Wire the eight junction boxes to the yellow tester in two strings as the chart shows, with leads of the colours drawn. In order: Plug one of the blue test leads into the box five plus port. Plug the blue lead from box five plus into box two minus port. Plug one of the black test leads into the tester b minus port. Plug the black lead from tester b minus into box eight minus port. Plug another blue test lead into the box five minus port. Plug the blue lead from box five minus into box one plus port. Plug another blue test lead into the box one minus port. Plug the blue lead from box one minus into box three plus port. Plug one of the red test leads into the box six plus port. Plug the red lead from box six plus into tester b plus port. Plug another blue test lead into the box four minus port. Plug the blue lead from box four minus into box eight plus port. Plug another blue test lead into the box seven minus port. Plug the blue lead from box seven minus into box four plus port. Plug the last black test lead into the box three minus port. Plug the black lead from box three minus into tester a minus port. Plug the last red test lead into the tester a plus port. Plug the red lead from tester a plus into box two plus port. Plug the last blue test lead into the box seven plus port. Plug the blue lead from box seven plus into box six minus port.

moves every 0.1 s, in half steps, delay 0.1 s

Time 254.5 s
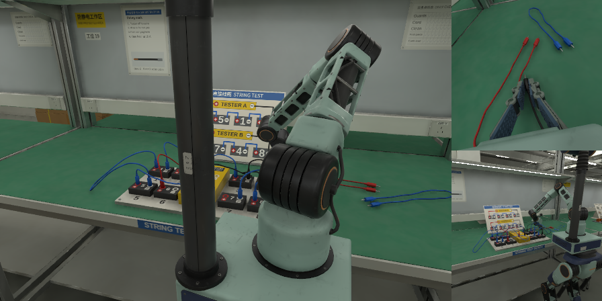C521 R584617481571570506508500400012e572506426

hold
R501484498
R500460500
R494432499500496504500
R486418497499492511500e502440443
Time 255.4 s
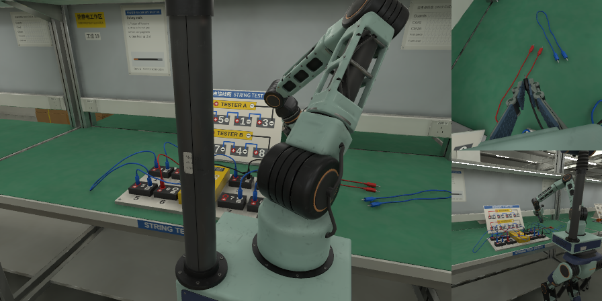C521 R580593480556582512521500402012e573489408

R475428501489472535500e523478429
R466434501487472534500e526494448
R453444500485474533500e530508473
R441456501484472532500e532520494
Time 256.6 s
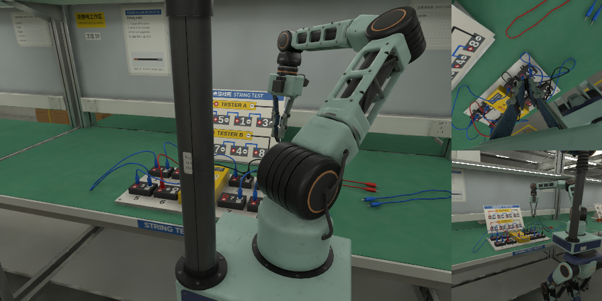C521 R541572480486598484575500433012e585499408

R419506501471474521500
R417506500469474520500
R417506500469474518500
R417506500469474516500
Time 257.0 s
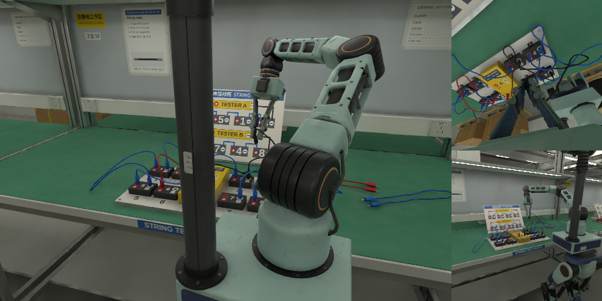C521 R523573480477588459587500450012e578511426

R417506500470474514500e407550572
R418508498471476512500e389532560
R420514497478482509500e390510540
R426520496486488506500e398494524
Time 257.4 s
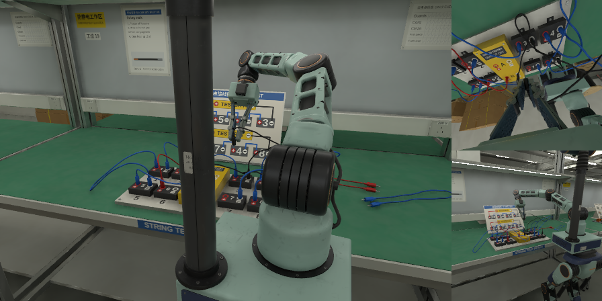C521 R505575480478574437595500468012e557522442

R441536497492492503500e417494514
R459560501e454512510
R478574500
R491570500
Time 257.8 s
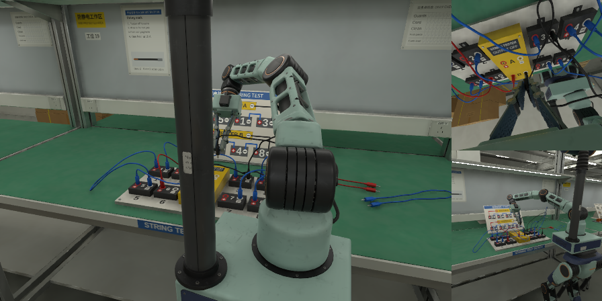C521 R494585479481570431596500473012e539523446

R497554501
R499538502
R502524501
hold
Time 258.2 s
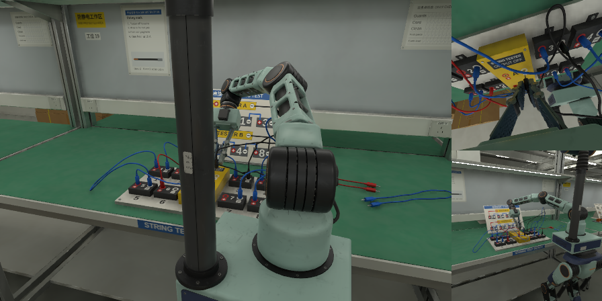C521 R493596479480570432596500472012e539528447

R500502500
hold
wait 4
R501500498
hold
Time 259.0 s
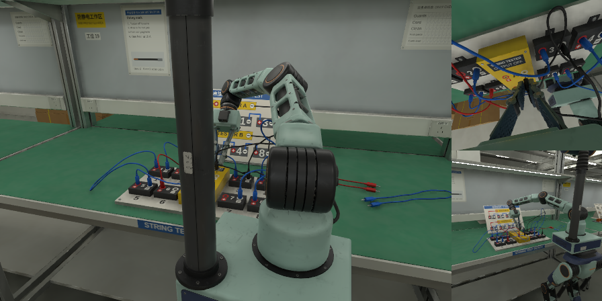C521 R493596479480570432596500472012e540528448

hold
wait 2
R499504497
R496508494497500501500
R498510495
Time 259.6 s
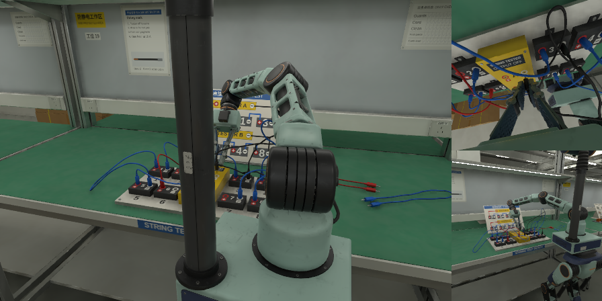C521 R493597479480570432596500472012e540528447

R499510497
R500512500
R500512500
hold
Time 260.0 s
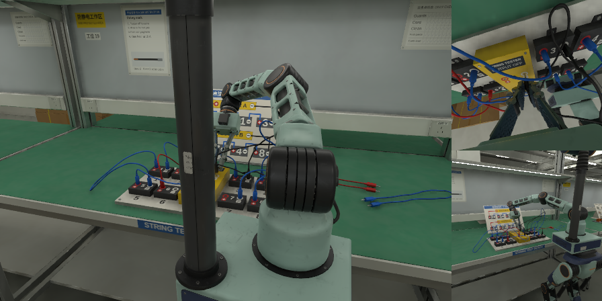C521 R493599478480570431596500472012e540529448

hold
hold
hold
R500502500
R500504500
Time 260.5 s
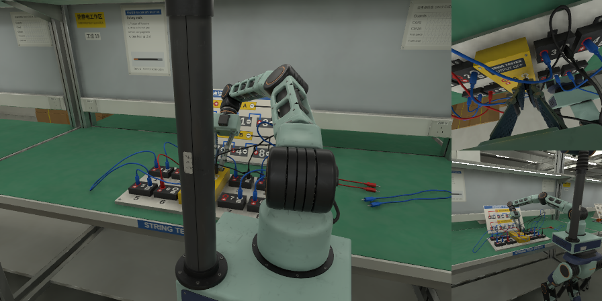C521 R493600478480570431596500472012e540529448

R500506500
hold
hold
R500514500
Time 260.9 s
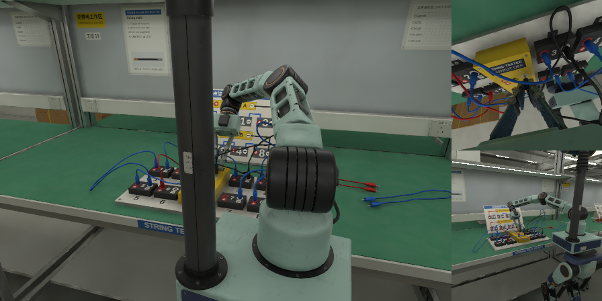C521 R493600478480569431596500472012e540530448

R500522500
R500526500
R500530500
R500526500
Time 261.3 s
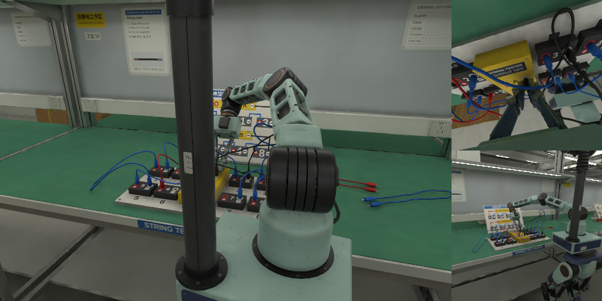C521 R493602478480569431596500472012e540532449

hold
R501522498504500497500
hold
hold
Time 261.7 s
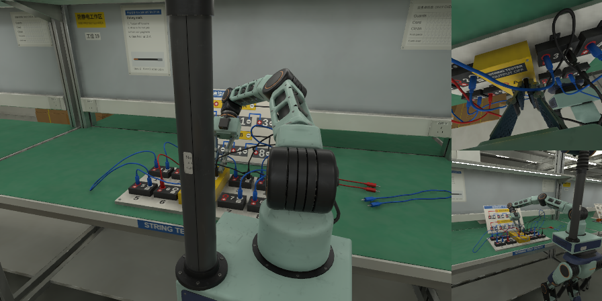C521 R493602478479569430596500472012e540532449

R500508500
R500498500
R500496500
hold
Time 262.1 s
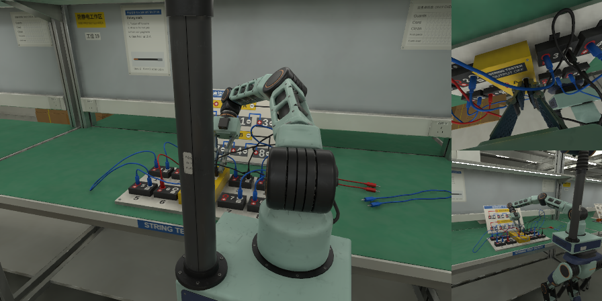C521 R493602478480569431596500472012e540531448

R500496500
hold
R500496500500500500511
hold
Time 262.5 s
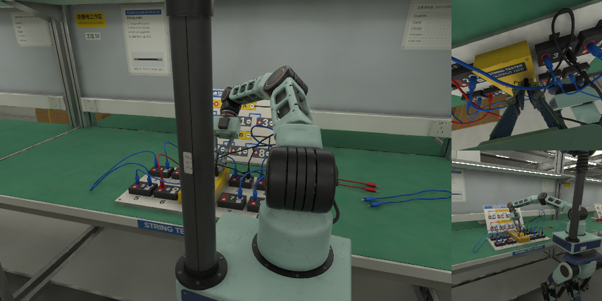C521 R493602478480570431596500472012e540531448

hold
hold
R504498502500500500505
R511482514
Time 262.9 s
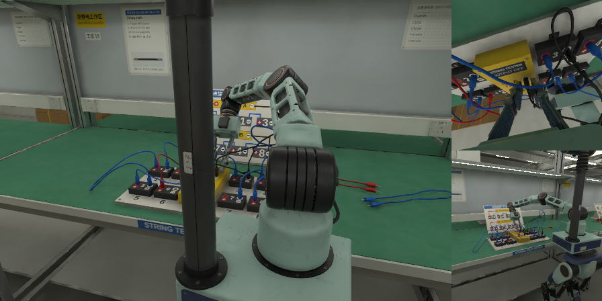C521 R493602478480570431596500472025e540530448

R520462526
R528432524503504499500
R535408516508510497500
R538408517519520494500
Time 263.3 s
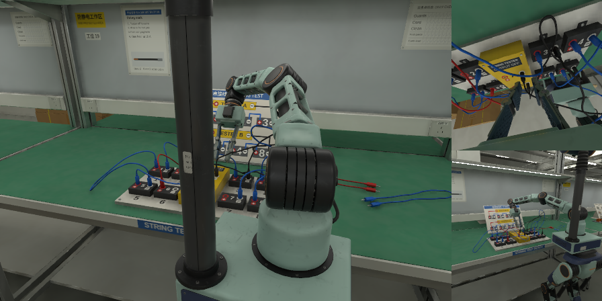C521 R497591483479571433595500470028e539529448

R536426523526528489500
R531452523524526488500
R527474518518520491500
R517490511509512496500
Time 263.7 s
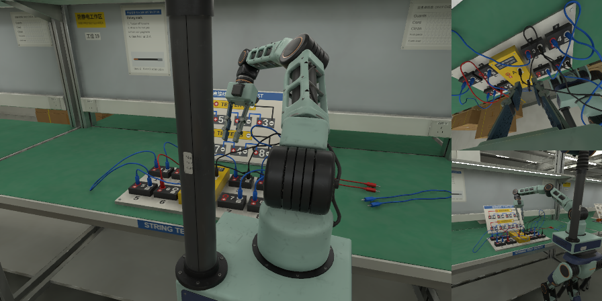C521 R505576487474583451588500453028e548511439

R505496503
hold
hold
hold
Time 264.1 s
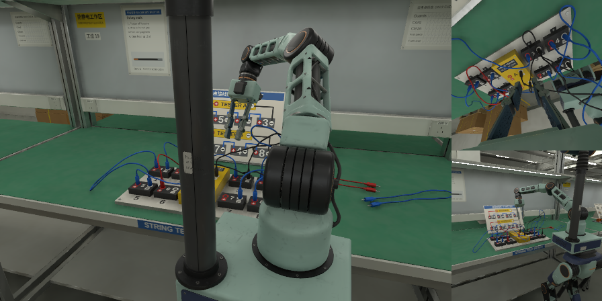C521 R506576488473585454587500450028e550508437

B500496500
B500491500
B501484500
B502478500
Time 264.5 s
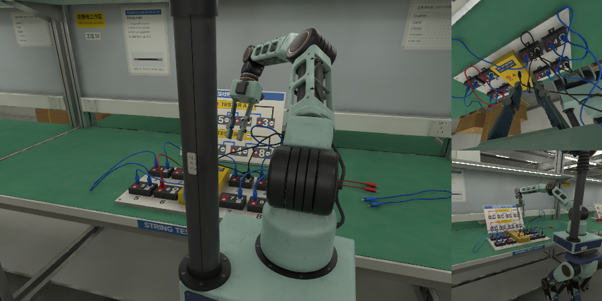C521 R508576487474584453587500450028e552508436

B502473501
B502470501
B502467501
B503466500
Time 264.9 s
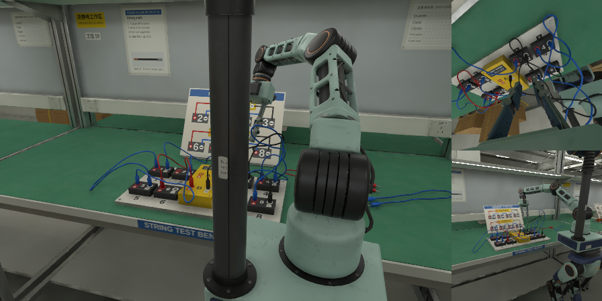C521 R520576484474584453587500450028e562508433

B503466500
B502468500
B502470501
B502474501
